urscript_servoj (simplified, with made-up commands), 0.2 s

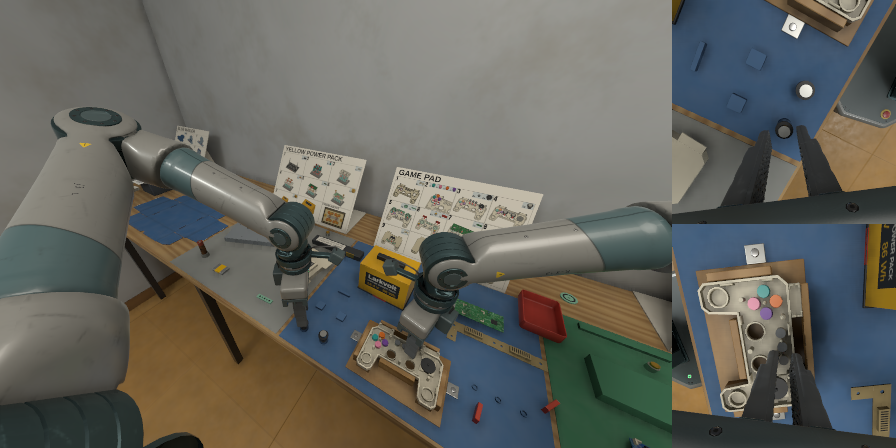R joints 104 19 -108 125 -87 72 -143, 438 -28 45, 0 0 -100, 92 -40 0, 15. L joints 118 48 -124 140 93 -68 22, 409 233 60, 0 0 -100, -90 -44 0, 31. Torso joints 603. Base. Camera 137 35 545, 77 31 -56, 38 -93 0
right: servoj([1.8199, 0.3266, -1.8829, 2.1778, -1.5097, 1.2513, -2.4920])
right: rq_move(225)
left: servoj([2.0612, 0.8419, -2.1667, 2.4403, 1.6164, -1.1924, 0.3763])
left: rq_move(192)
set_torso([0.603])
set_base([0.000, 0.000, 0.0000])

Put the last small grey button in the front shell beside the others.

right: servoj([1.8203, 0.3255, -1.8821, 2.1772, -1.5084, 1.2519, -2.4912])
right: rq_move(203)
left: servoj([2.0117, 0.8324, -2.1835, 2.4387, 1.5493, -1.1726, 0.4043])
set_base([0.000, 0.000, -0.0002])
